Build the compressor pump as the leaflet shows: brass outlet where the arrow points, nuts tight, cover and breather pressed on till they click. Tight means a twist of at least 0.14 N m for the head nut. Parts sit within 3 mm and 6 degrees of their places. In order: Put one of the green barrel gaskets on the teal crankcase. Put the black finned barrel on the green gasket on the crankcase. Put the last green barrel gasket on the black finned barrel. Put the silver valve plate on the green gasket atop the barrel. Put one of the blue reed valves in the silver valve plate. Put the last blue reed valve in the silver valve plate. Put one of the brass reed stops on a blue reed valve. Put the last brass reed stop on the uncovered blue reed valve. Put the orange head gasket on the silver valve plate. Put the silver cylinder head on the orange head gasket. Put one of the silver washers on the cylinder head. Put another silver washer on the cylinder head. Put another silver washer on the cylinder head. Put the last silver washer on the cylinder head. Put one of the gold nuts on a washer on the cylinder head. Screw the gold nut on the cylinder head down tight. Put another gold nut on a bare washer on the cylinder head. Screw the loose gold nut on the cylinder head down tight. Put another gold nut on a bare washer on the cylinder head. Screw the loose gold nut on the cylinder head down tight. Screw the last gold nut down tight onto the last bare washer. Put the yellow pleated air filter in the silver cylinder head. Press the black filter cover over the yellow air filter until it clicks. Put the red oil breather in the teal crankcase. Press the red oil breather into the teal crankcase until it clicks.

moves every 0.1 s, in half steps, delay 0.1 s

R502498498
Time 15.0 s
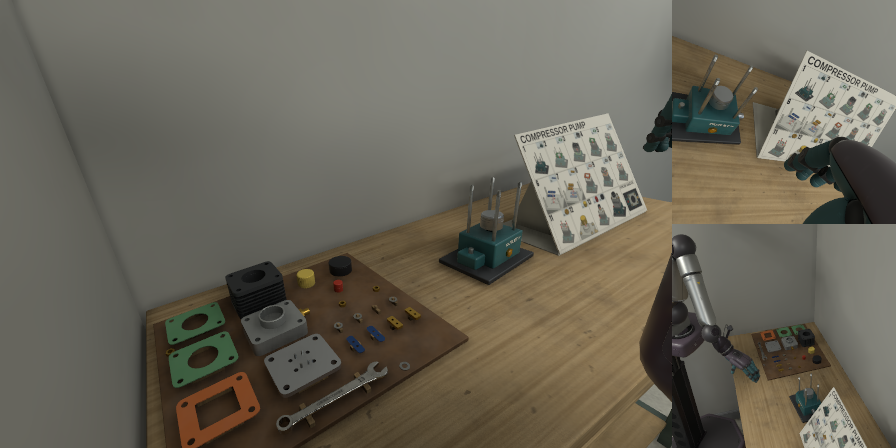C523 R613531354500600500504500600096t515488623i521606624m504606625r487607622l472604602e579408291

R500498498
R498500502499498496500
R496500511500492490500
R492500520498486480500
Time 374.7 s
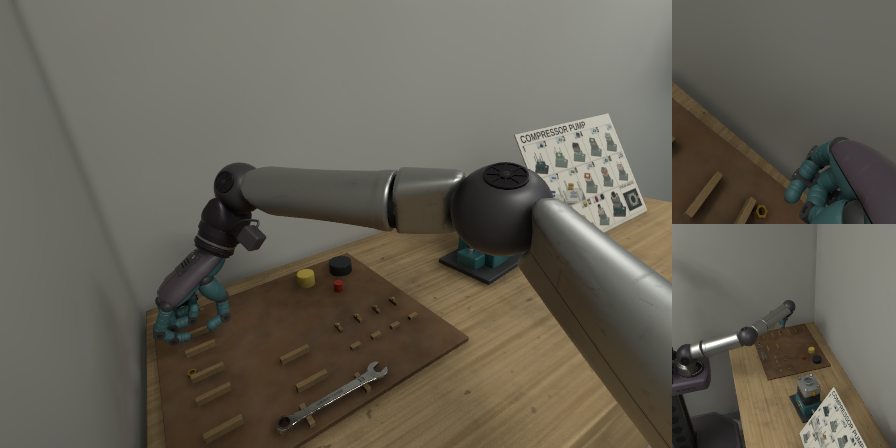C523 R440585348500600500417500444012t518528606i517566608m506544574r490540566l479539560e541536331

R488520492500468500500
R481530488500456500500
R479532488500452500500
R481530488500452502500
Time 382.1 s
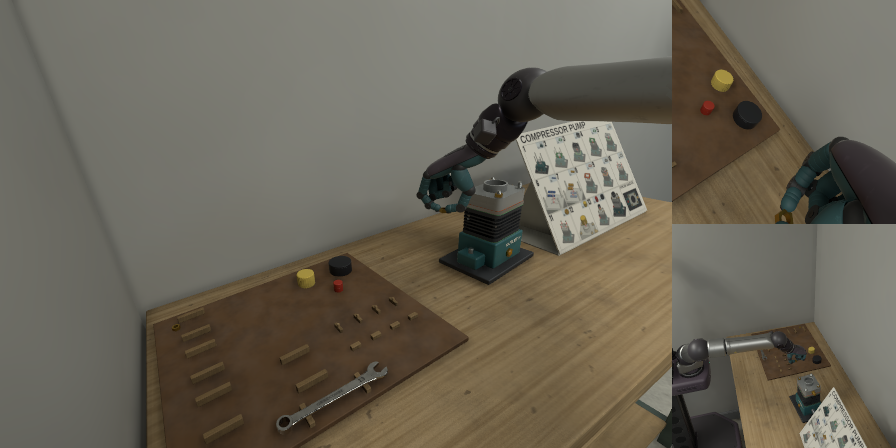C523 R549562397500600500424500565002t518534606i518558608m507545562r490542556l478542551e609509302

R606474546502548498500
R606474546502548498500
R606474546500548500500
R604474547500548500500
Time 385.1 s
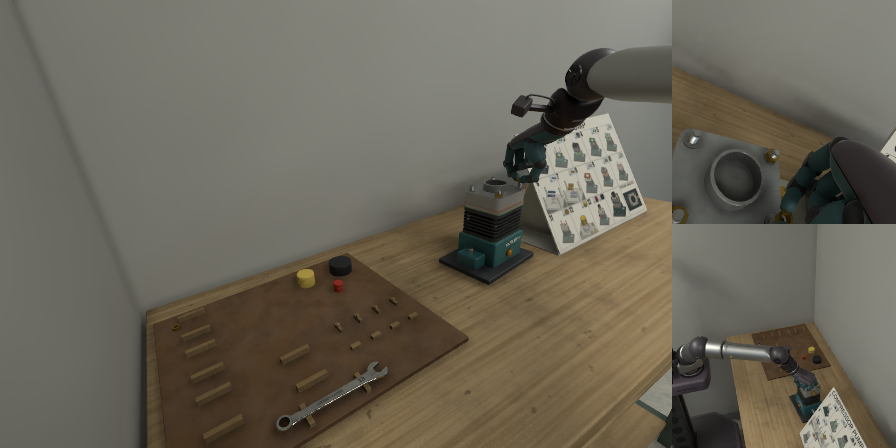C523 R594559418500600500485500599002t518534606i518558608m507545562r490542556l478542551e607508303

hold
hold
hold
hold
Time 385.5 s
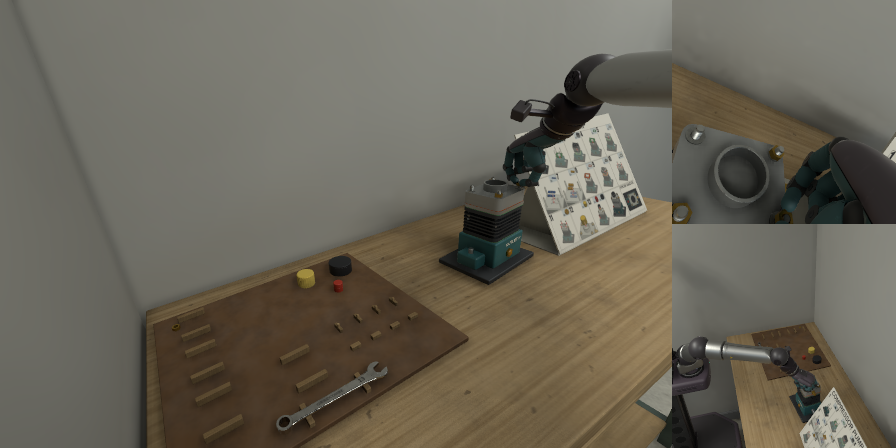C523 R594560418500600500485500599002t518534606i518558608m507545562r490542556l478542551e607508303

Rt501503499i501497498
Rt500499500i500499500
Rt500498500i500502500
Rt500496501i499504500
hold
Rt500499500i500503500m500500502r500499501l500499501
Rm500499506r500497503
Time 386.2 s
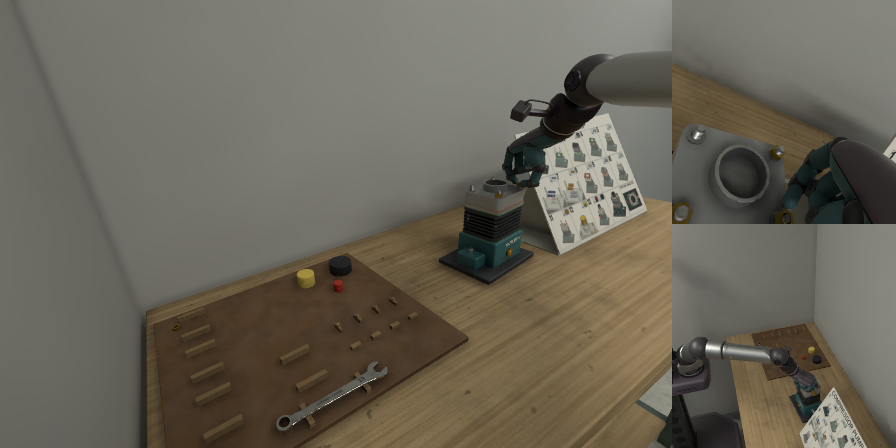C523 R594561418500600500485500599007t518531607i518561608m507545562r490542556l478542551e607508303

Ri500501500m500498507r500499506l501498505
R496500491m500499507r500500505l501499504
R489502476m500500506r500500504l501498504
R490504474l500500504
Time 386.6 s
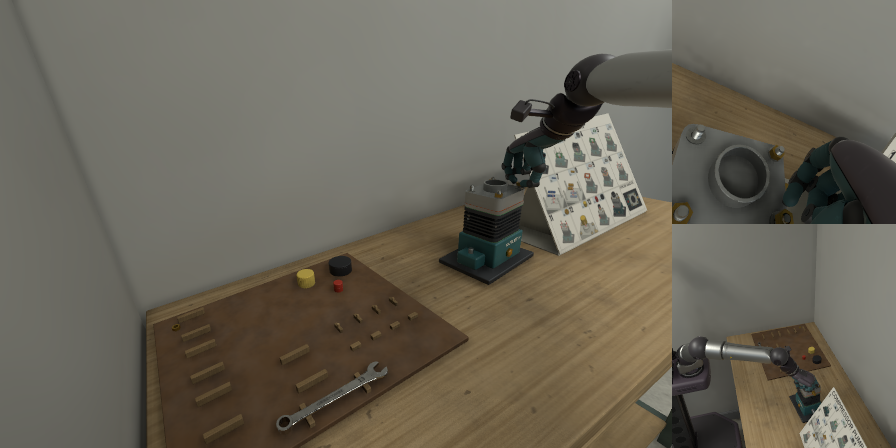C523 R594561418500600500485500599007t518531607i518563608m507543570r490540561l478540555e607508303

R505502485r500500502
R522500497r500500502l500500502
R533500499r500500502
R533498509i500498499
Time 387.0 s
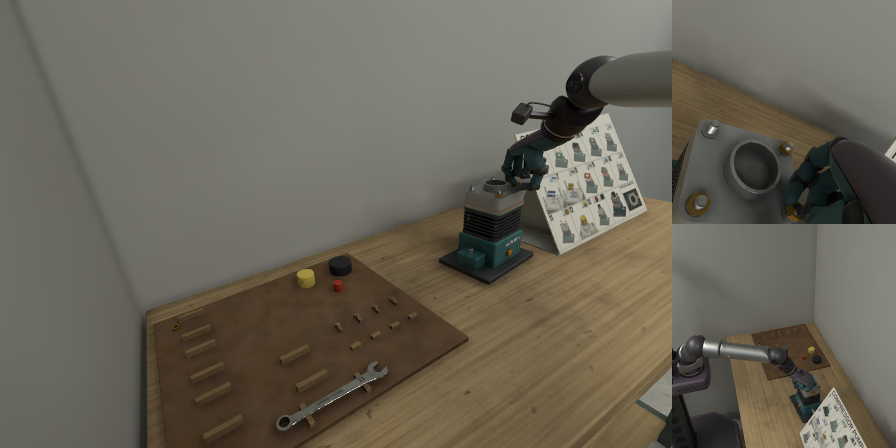C523 R593561416500600501484499599008t518531606i518565608m507543574r490540564l478539559e608506300

R521498528
R498498537i500495498
R478500523
R468498505i500500501e490502508
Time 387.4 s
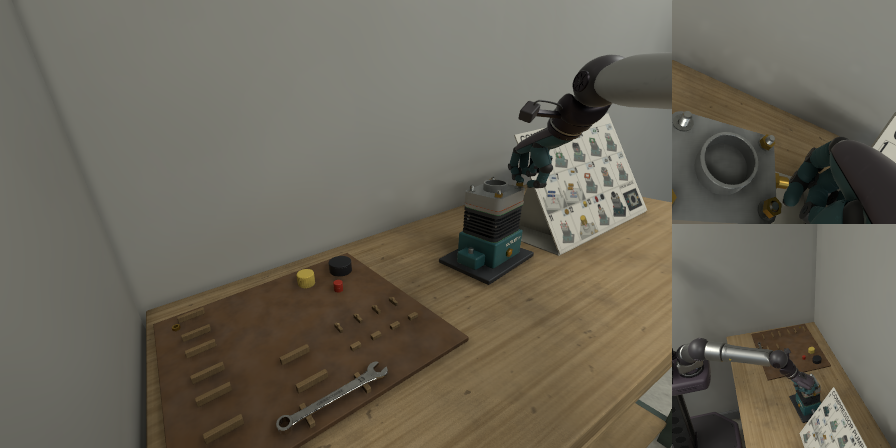C523 R597561420499600500485500599007t518531606i518563607m507543574r490540565l478539559e608510304

R466496495i500501501e492494500
R468498485i500501500e496488491
R476498466t504502499e506474470
R495498460t504503498
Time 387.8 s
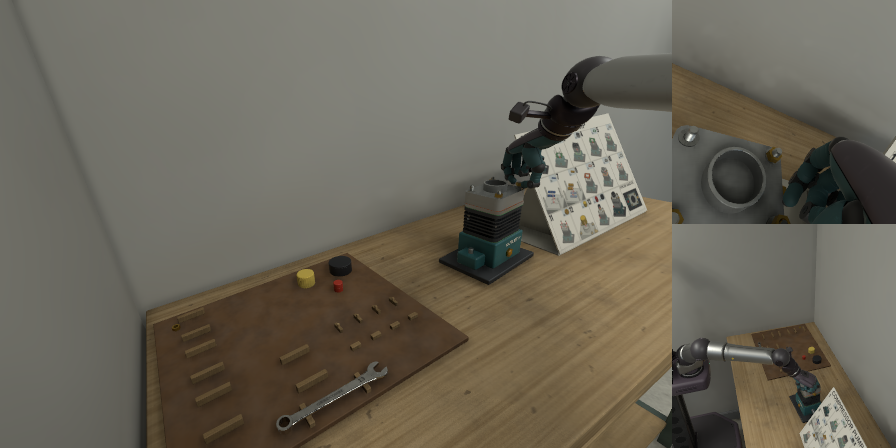C523 R593561420500600500485500599010t515528608i518563608m507543574r490540565l478539559e606509305

R518498471t501502499
R530498489r500500501
R533498499t499500500
R533498509
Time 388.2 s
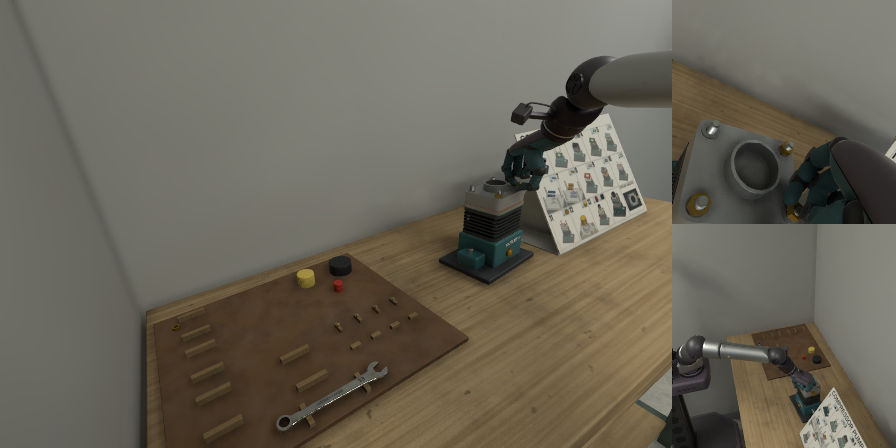C523 R593561416500600501484499599007t518532606i518564608m507543574r490540566l478539559e608507300

R521498530
R500498535i500496499
R478500523
R470498505
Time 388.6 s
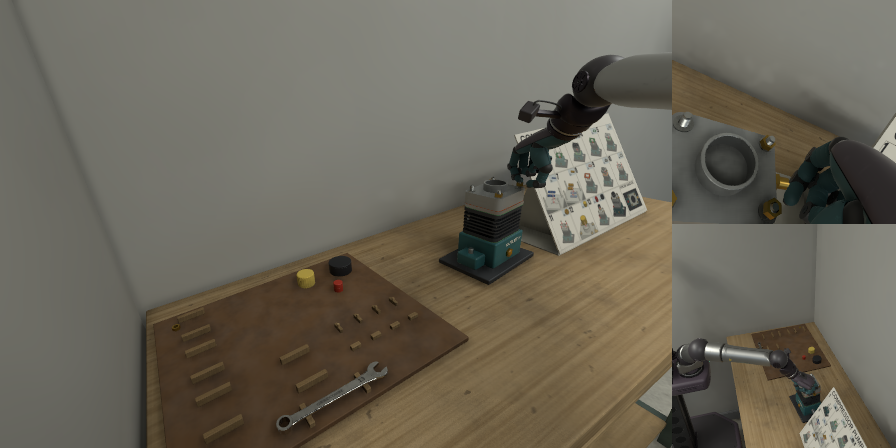C523 R597561420499600500485500599007t518531606i518564608m507543574r490540566l478539559e608510304

R464496496
R466498485
R478498466t504503499
R497498460
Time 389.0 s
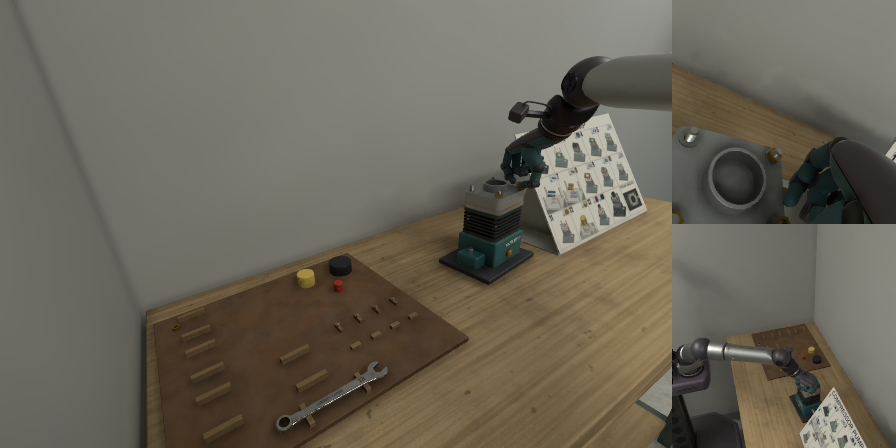C523 R593561420500600500485500599010t515528608i518563608m507543574r490540566l478539559e606509305

R520498471
R528498490t499500500
R533498499e516514500
R533498509i500499500e511520512
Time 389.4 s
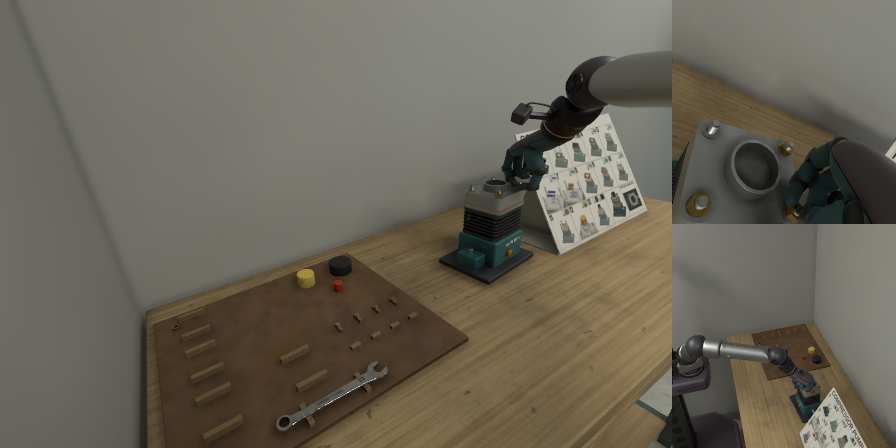C523 R593561416500600501484499599007t518531606i518564608m507543574r490540566l478539559e608507301

R521498530e499532533
R500500535
R478500523
R470500503
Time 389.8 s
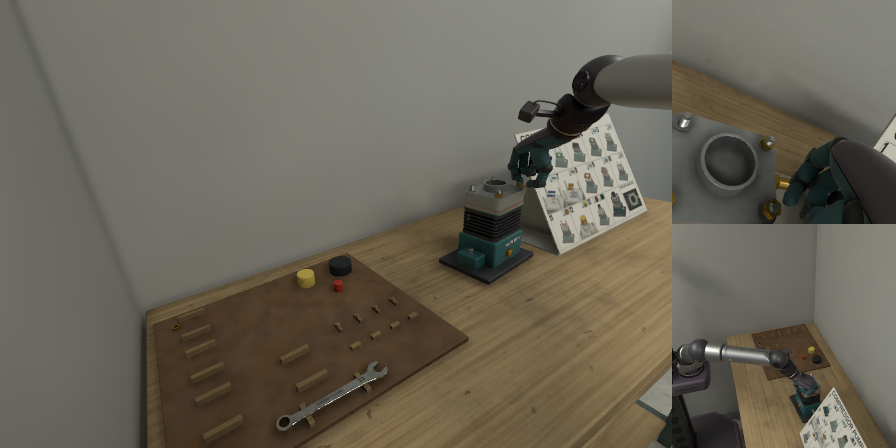C523 R597561420499600500485499599007t517531606i518563608m507543574r490540566l478539559e608510304

R464496496t501500500
R466498485t503500500
R476498466
R493498461t505502498
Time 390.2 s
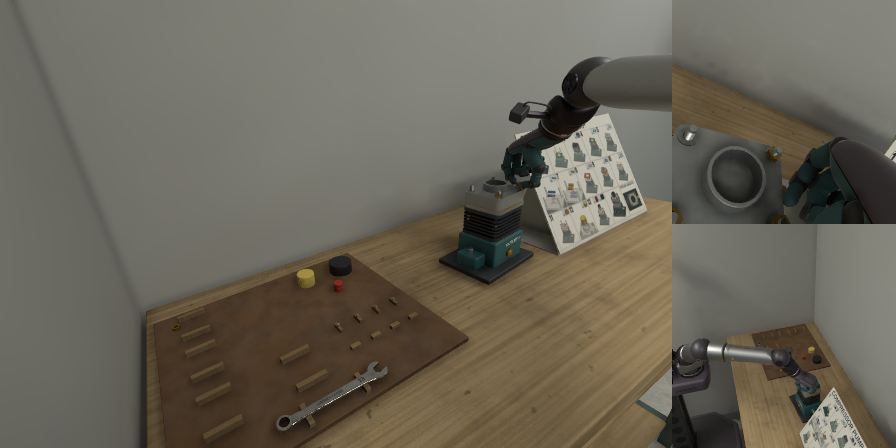C523 R594561420500600500485500599009t514529608i518563608m507543574r490540566l478539559e607509305

R518496471t502502499
R530496489t500501500
R533498499t499500500
R533498509
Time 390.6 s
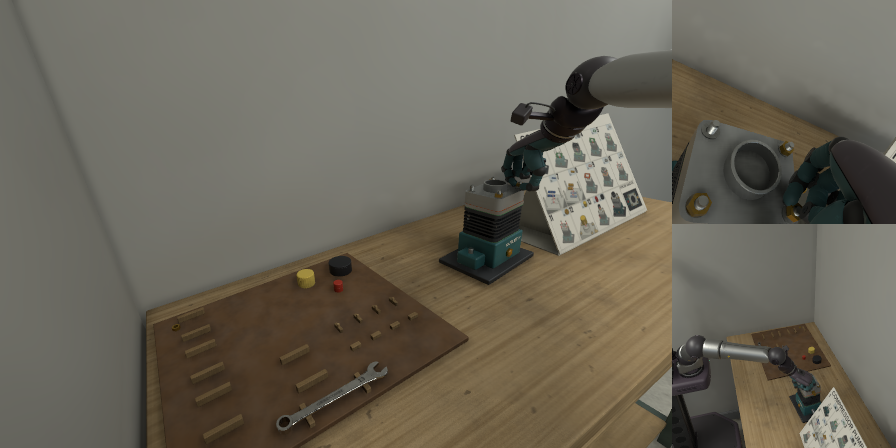C523 R593561416500600501484499599007t519531606i518564608m507543574r490540566l478539559e608507300

R521498530
R500498535i500496498
R478500523
R470498505i500500499
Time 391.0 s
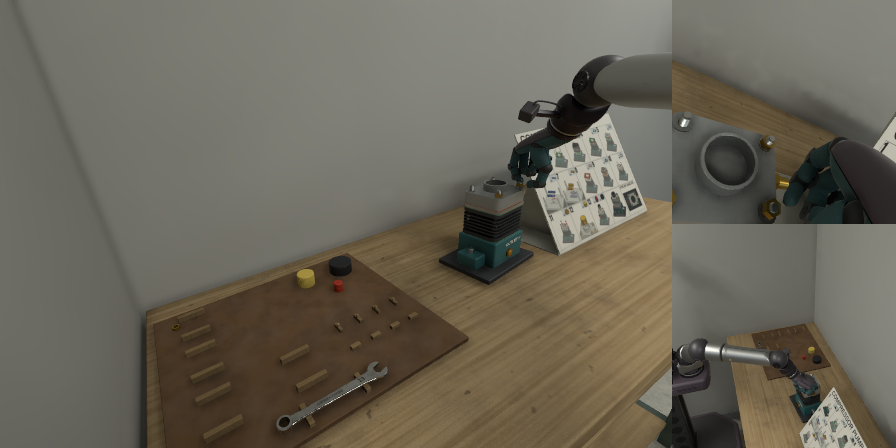C523 R597561420500600500485500599008t518530606i518563608m507543574r490540566l478539559e607511305

R464498496i500501500
R466498485t502502500
R476498464t504502499e508476470
R495498460e515478464
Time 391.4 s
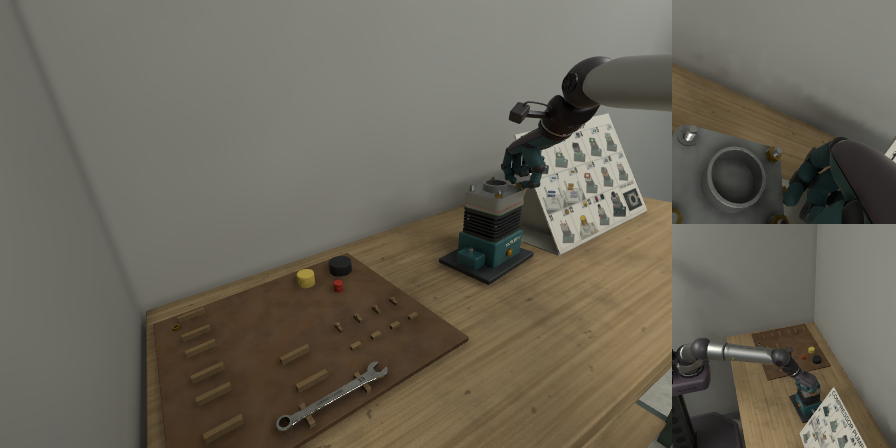C523 R592561419499600500485499599009t516529608i518563607m507543574r490540566l478539559e606508303

R520498471e517490476
R530498489t499500500e513504493
R534498499t499500500i500499500e513510501
R535498509e508516510
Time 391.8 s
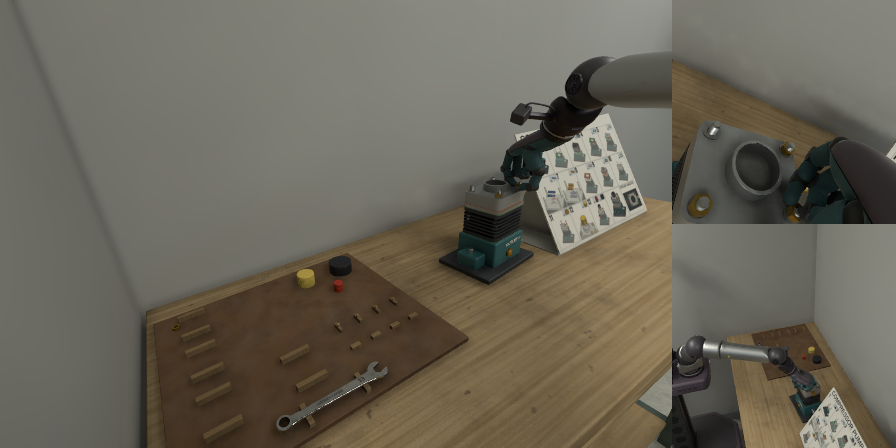C523 R592561416499600501484499599008t518531606i518565608m507543574r490540566l478539559e608507300

R521498530i500496500e495528534
R498498535i500495499
R478500523
R470500505i500501500
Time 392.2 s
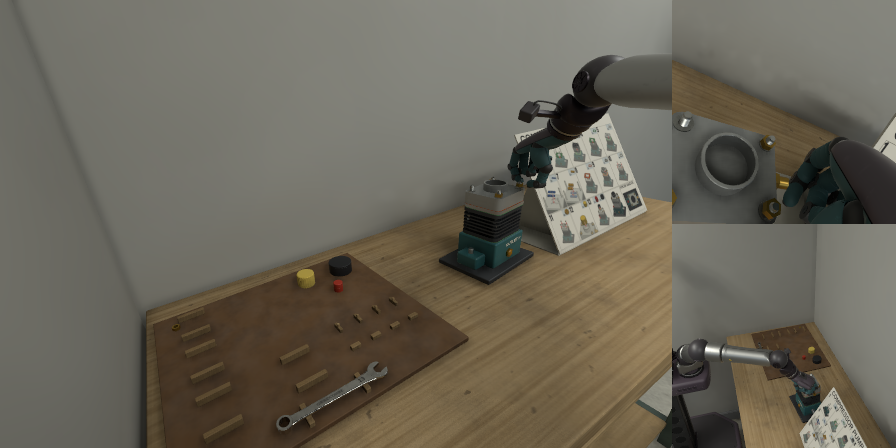C523 R597561420499600500485500599007t517531606i518562608m507543574r490540566l478539559e608510304

R464498496i500501500
R466498485
R476498464t504502499
R493496461t505503498
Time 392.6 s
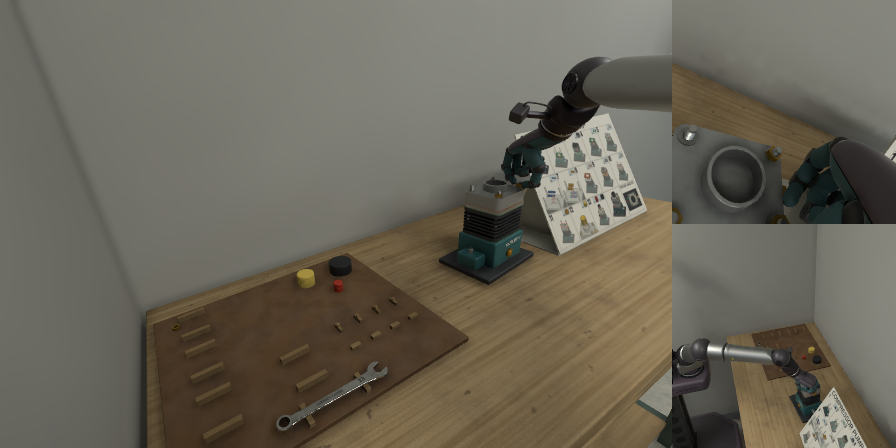C523 R594562420500600500485500599009t514529608i518563608m507543574r490540566l478539559e606510305

R519496473t502501499
R531498491
R534500499t499499501
R535500509
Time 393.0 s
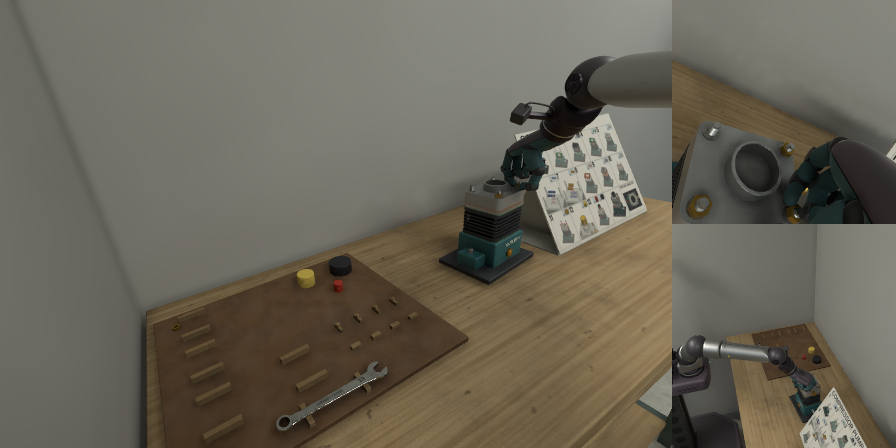C523 R592561416500600501484499599007t519531606i518564608m507543574r490540566l478539559e607507300

R523498528t499500500i500497499
R500498535
R478500523
R474500504
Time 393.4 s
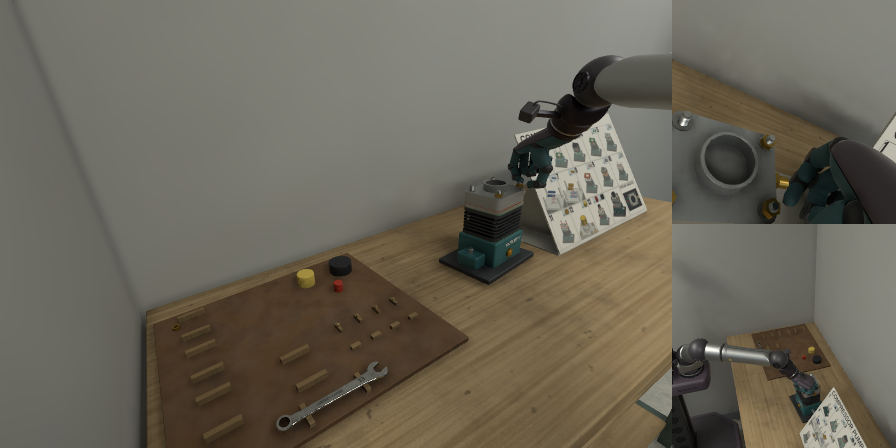C523 R597561420499600500485500599007t518531606i518563608m507543574r490540566l478539559e608510304

hold
hold
Rt504502500
hold
